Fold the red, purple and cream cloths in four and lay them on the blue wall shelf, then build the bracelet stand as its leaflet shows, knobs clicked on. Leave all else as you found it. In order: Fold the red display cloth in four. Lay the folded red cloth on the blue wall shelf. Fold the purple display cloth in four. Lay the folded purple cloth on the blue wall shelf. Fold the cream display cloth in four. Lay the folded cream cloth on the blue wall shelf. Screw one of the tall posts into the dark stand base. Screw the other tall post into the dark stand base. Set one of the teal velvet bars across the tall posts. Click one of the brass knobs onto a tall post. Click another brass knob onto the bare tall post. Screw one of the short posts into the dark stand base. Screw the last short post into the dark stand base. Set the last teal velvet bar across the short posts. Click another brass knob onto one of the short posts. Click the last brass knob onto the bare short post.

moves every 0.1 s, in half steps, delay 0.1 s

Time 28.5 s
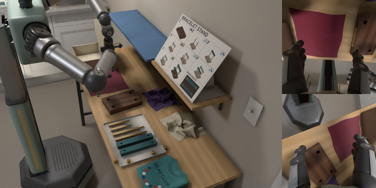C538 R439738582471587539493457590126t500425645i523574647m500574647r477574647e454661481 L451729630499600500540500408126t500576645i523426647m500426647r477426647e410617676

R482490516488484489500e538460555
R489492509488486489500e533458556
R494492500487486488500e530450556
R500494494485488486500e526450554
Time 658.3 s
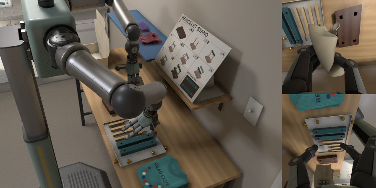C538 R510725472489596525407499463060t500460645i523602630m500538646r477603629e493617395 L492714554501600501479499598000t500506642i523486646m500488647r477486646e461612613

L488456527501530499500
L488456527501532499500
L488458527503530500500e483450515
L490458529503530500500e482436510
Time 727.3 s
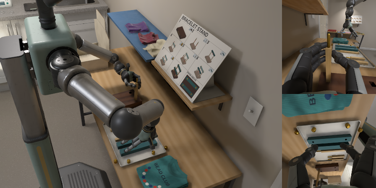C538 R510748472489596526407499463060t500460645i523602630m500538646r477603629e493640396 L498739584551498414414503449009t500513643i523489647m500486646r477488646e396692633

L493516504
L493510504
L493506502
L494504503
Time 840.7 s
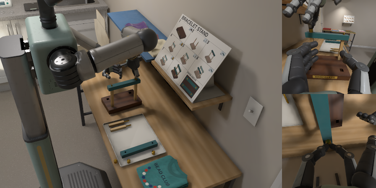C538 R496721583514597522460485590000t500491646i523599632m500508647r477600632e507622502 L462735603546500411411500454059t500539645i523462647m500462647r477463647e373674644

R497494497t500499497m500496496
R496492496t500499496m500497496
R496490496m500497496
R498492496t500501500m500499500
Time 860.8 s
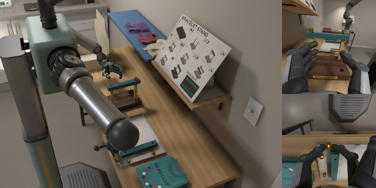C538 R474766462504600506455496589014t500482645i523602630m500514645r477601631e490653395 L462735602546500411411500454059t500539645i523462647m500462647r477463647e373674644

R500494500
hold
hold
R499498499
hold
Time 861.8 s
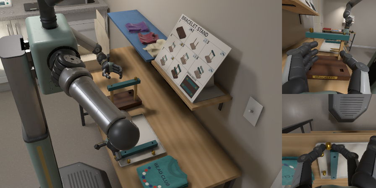C538 R475764463504600506455496589014t500482645i523602630m500514645r477601631e490652395 L462735602546500411411500454059t500539645i523462647m500462647r477463647e373674644

R529472533e538492536
R534466543
R534464548
R530462550
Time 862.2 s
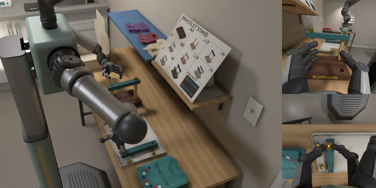C538 R482758470504600506455496589014t500482645i523602630m500514645r477601631e497651402 L462735602546500411411500454059t500539645i523462647m500462647r477462647e373674644

R527462553
R526462554
R524462559
R522462559
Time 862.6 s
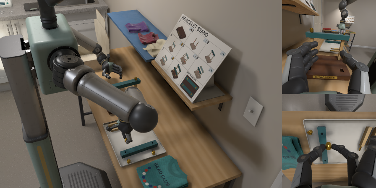C538 R488750482503600506455496589014t500482645i523602630m500514645r477601631e506648413 L462735602546500411411500454059t500539645i523462647m500462647r477463647e373674644

R514462558
R509462558499502499500e535478571
R500462555e532468577
R493460551e528454573
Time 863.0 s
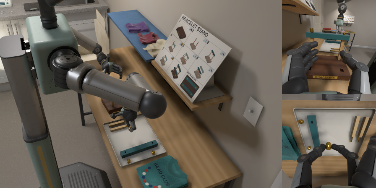C538 R492742496503600506456496590014t500482645i523602630m500514645r477601631e514645428 L462735603546500411411500454059t500539645i523462647m500462647r477463647e373674644

R486456550e522446573 Le503502500
R483452550e516440573
R483452550e511446570
R483450553500502500500e505444571
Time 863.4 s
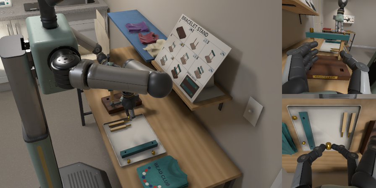C538 R489733507503600506456496590014t500482645i523602630m500514645r477601631e519634444 L462735603546500411411500454059t500539645i523462647m500462647r477463647e373674644

R480452553e498438575
R479454554e495446569
R478458556
R476464554
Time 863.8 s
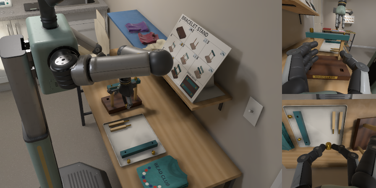C538 R485723520503600506456496590014t500482645i523602630m500514645r477601631e519621460 L462735603546500411411500454059t500539645i523462647m500462647r477463647e373674644

R476472554500502500500e488474565
R476480557e482458568
R473488557e480470571
R472494556501500499500e482488566
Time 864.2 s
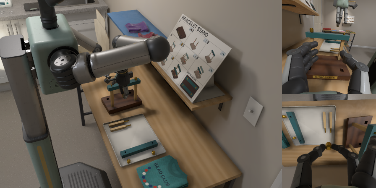C538 R480717533503600506457496590014t500482645i523602630m500514645r477601631e516614474 L462735602546500411411500454059t500539645i523462647m500462647r477462647e373674644

R468496555
R466496556
R464496556
R461496556
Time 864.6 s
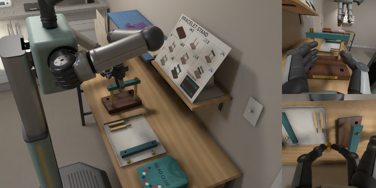C538 R473716546503600506457496590014t500482645i523602630m500514645r477601631e512613489 L462735603546500411411500454059t500539645i523462647m500462647r477463647e373674644

R458496556
R456498555e467500562
R462498546
R469498536
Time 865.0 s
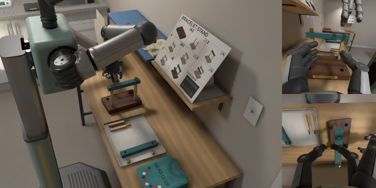C538 R464715558503600506457496590014t500482645i523602630m500514645r477601631e505613503 L462735603546500411411500454059t500539645i523462647m500462647r477463647e373674644

R478498523503500500500
R488498513
hold
hold
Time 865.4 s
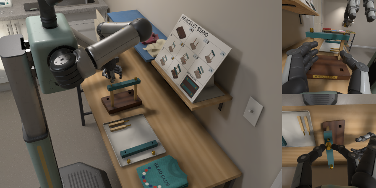C538 R459715565503600506457496590014t500482645i523602630m500514645r477601631e501614509 L462735603546500411411500454059t500539645i523462647m500462647r477463647e373674644

hold
R497500497
hold
hold
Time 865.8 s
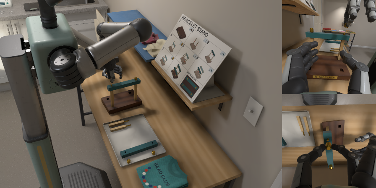C538 R459715565503600506457495590014t500482645i523602630m500514645r477601631e501614509 L462735603546500411411500454059t500539645i523462647m500462647r477463647e373674644

R500500497
R500502497
R500504497
R498506496
R498508496
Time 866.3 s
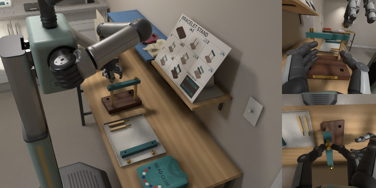C538 R459716565503600507457495590014t500482645i523602630m500514645r477601631e501615509 L462735603546500411411500454059t500539645i523462647m500462647r477463647e373674644

R500508494
R501508496
R501508496
R498508496
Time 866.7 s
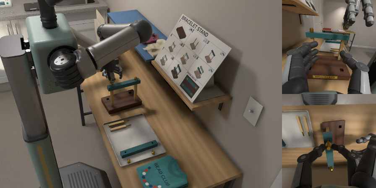C538 R459718565503600507457495590014t500482645i523602630m500514645r477601631e501616510 L462735603546500411411500454059t500539645i523462647m500462647r477462647e373674644

R498508496
R500506497
R500502497
R498500496
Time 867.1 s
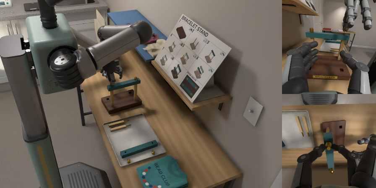C538 R460720565503600506457495590014t500482645i523602630m500514645r477601631e501617510 L462735603546500411411500454059t500539645i523462647m500462647r477463647e373674644

R498500496
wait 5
R498498496
hold
hold
hold
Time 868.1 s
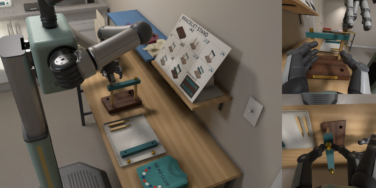C538 R460720564503600507457495590014t500482645i523602630m500514645r477601631e502617510 L462735603546500411411500454059t500539645i523462647m500462647r477462647e373674644

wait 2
R500500497
R500502497
R498502496
R498504496
R498504496
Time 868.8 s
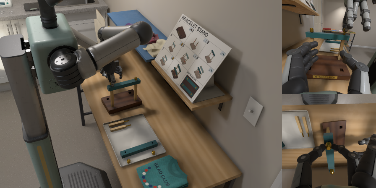C538 R460721564503600507457495590014t500482645i523602630m500514645r477601631e502618510 L462735603546500411411500454059t500539645i523462647m500462647r477462647e373674644

R500504497
R500504497
hold
R497502497
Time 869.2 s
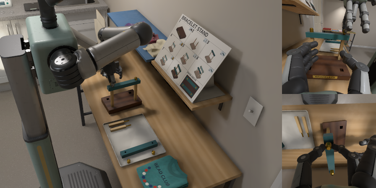C538 R460722564503600506457495590014t500482645i523602630m500514645r477601631e502619510 L462735603546500411411500454059t500539645i523462647m500462647r477463647e373674644

R497502497
R500502497
R500500497
hold
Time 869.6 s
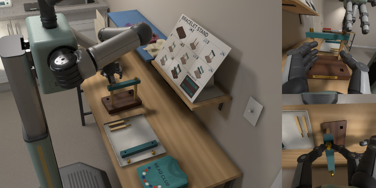C538 R460723564503600506457495590014t500482645i523602630m500514645r477601631e502619510 L462735603546500411411500454059t500539645i523462647m500462647r477463647e373674644

hold
hold
hold
R500500497
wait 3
Rt500491500m500504499
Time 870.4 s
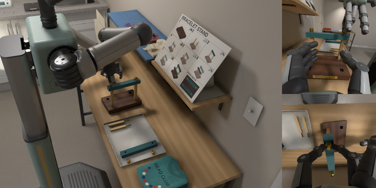C538 R460723564503600506457495590014t500482645i523602630m500514645r477601631e502619510 L462735603546500411411500454059t500539645i523462647m500462647r477463647e373674644

Rt500492499
Rt500493499
Rt500497500m500507501
Rt500501500m500505502
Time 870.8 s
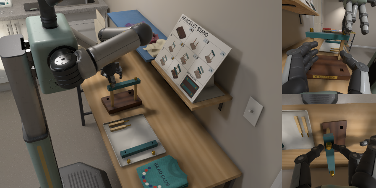C538 R460723564503600506457495590023t500476644i523602630m500517644r477601631e502619510 L462735603546500411411500454059t500539645i523462647m500462647r477463647e373674644

Rm500503502
hold
Rm500500501
R497500497
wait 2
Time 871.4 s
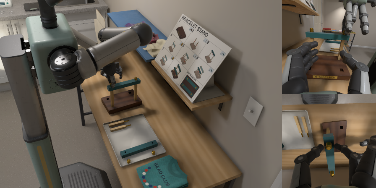C538 R460723564503600506457495590028t500476644i523602630m500522646r477601631e502619510 L462735603546500411411500454059t500539645i523462647m500462647r477463647e373674644

hold
R500496497r500502498
R498494496
R498490496
R498488496501500501500
R498486496
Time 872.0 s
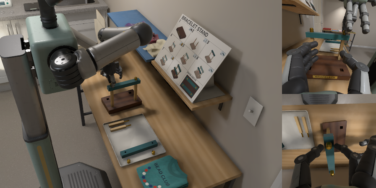C538 R460722564503600507457495590028t500476644i523602630m500522646r477600631e502619510 L462735603546500411411500454059t500539645i523462647m500462647r477462647e373674644

R500484494503500500500
R498484496503500500500
R498486496
R498490496501500501500
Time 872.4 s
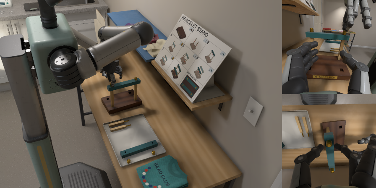C538 R460719564502600508457494590028t500476644i523602630m500522646r477600632e503617508 L462735603546500411411500454059t500539645i523462647m500462647r477463647e373674644

R500494497
hold
hold
hold
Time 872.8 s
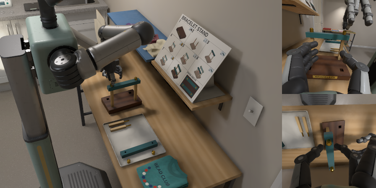C538 R460718564502600509457493590028t500476644i523602630m500522646r477600632e503617507 L462735603546500411411500454059t500539645i523462647m500462647r477463647e373674644

Rt500514501m500487500
hold
R498498496t500512500m500487499
hold
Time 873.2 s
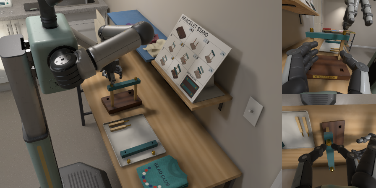C538 R460718564502600509457493590008t500486646i523602630m500512647r477600632e503617507 L462735603546500411411500454059t500539645i523462647m500462647r477463647e373674644

Rm500496499
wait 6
R499500499
R499502499
R497502500
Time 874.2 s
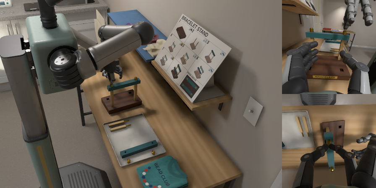C538 R460718564502600509457493590000t500490645i523602630m500507646r477600632e503617507 L462735603546500411411500454059t500539645i523462647m500462647r477462647e373674644

R497502500
R497504497
R498504496
R500504497
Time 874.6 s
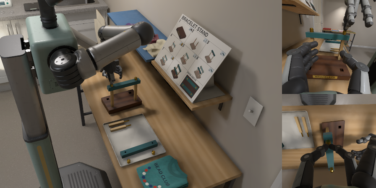C538 R459719564502600509457493590000t500490645i523602630m500507646r477600632e503617508 L462735603546500411411500454059t500539645i523462647m500462647r477462647e373674644

R500504497
Re499498501
R500504497m500499500
R500506497t500501500m500498500
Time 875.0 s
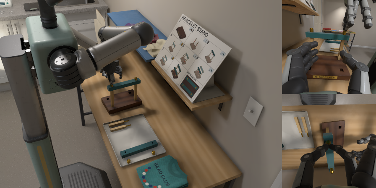C538 R459720564502600509457493590000t500490645i523602630m500507646r477600632e503618508 L462735603546500411411500454059t500539645i523462647m500462647r477463647e373674644

R498508496m500497500
R498510496m500496499
R500510497m500494498
R500512497t500501500m500493497
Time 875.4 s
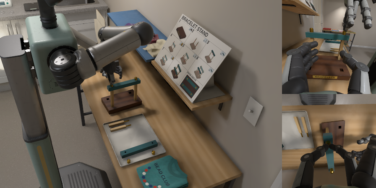C538 R459720564502600509457493590000t500490645i523602630m500508646r477600632e503618508 L462735603546500411411500454059t500539645i523462647m500462647r477462647e373674644

hold
R500512494
hold
Rt500500501m500498499
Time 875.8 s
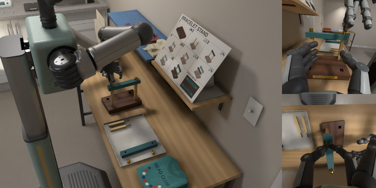C538 R459720564502600509457493590000t500490645i523602630m500507646r477600632e503618508 L462735603546500411411500454059t500539645i523462647m500462647r477463647e373674644

Rm500497499
Rm500496499
Rm500494499
Rm500492499
R500512497m500491499
hold
R500514494
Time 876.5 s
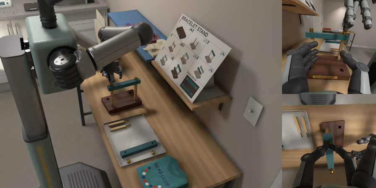C538 R459720565502600509457492590000t500490645i523602630m500506646r477600632e503618508 L462735603546500411411500454059t500539645i523462647m500462647r477462647e373674644

R500516494
R500518494
R500520494t500502499m500500499
R501522493m500501498
R501522493t500504498m500501497
R500522494m500498498
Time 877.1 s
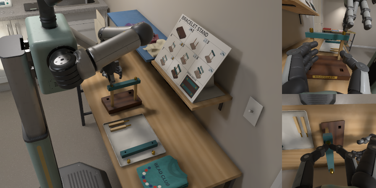C538 R459721564502600510457492590000t500491644i523602630m500509645r477600632e503618508 L462735602546500411411500454059t500539645i523462647m500462647r477463647e373674644

Rt500502500m500495499
Rt500500502m500490501
hold
hold
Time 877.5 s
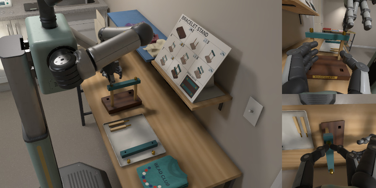C538 R459721565502599510457492590000t500491644i523602630m500509645r477600631e503618508 L462735602546500411411500454059t500539645i523462647m500462647r477463647e373674644

hold
Rt500501500m500498500r500503497
R501520493m500499500
R500516494
R500512494
R500506494
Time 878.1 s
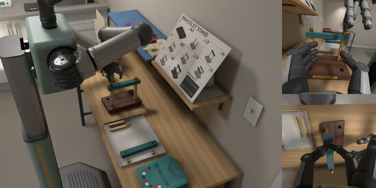C538 R459721564502600509457492590000t500491645i523602630m500508645r477600632e503618508 L462735603546500411411500454059t500539645i523462647m500462647r477463647e373674644

R500500494
R498496496
R498494496
R497494497
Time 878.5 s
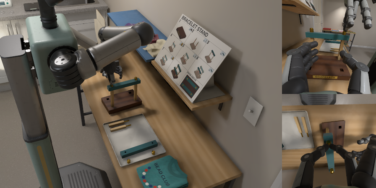C538 R460720564502600509457493590000t500491645i523602630m500508646r477600632e503618508 L462735603546500411411500454059t500539645i523462647m500462647r477463647e373674644

R499494499m500499500
hold
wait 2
Rt500494499m500504499
hold
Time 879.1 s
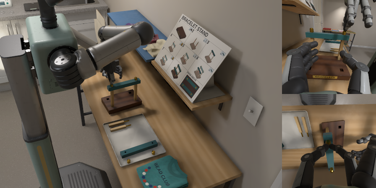C538 R459719564502600509457493590000t500491645i523602630m500507646r477600632e503617508 L462735603546500411411500454059t500539645i523462647m500462647r477462647e373674644

Rt500493499
Rt500491500m500506500
Rt500490501m500506501
Rm500507501
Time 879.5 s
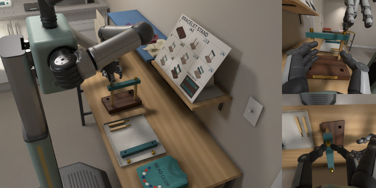C538 R459719564502600509457493590010t500484644i523602630m500512645r477600632e503617508 L462735603546500411411500454059t500539645i523462647m500462647r477463647e373674644

Rm500507501
Rm500507501
hold
Rt500499500
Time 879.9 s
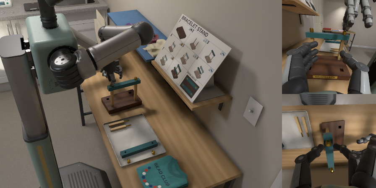C538 R459719564502600509457493590026t500477645i523602630m500520646r477600632e503617508 L462735603546500411411500454059t500539645i523462647m500462647r477463647e373674644

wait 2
R498500496
R498502496
R500504497499500499500
R499506499
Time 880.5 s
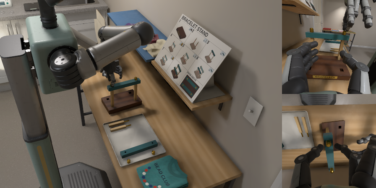C538 R459720564502600509457493590029t500476645i523602630m500522647r477600632e503617508 L462735603546500411411500454059t500539645i523462647m500462647r477463647e373674644

R499510499499500499500
R499512499497500497500
R499510499
R499508499497500500500
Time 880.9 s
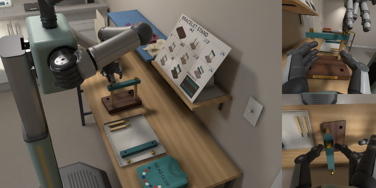C538 R459722564503600507457495590029t500476645i523602630m500522647r477600632e502619510 L462735603546500411411500454059t500539645i523462647m500462647r477463647e373674644

R500506497
R500504497
hold
hold
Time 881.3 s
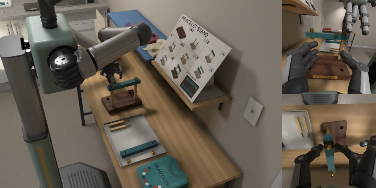C538 R460723564503600505457496590029t500476645i523602630m500522647r477600632e501620511 L462735603546500411411500454059t500539645i523462647m500462647r477462647e373674644

hold
Rt500509500m500493499
Rt500511498m500491497
Rt500511498m500491497
Rt500512497m500492497
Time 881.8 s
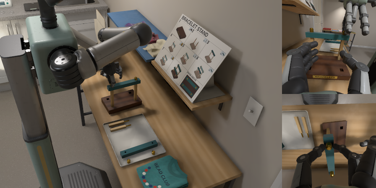C538 R459723565503600505457496590016t500483644i523602630m500516645r477600632e501620511 L462735603546500411411500454059t500539645i523462647m500462647r477463647e373674644

Rt500511498m500492498
Rm500491497
Rt500508498
Rm500489496
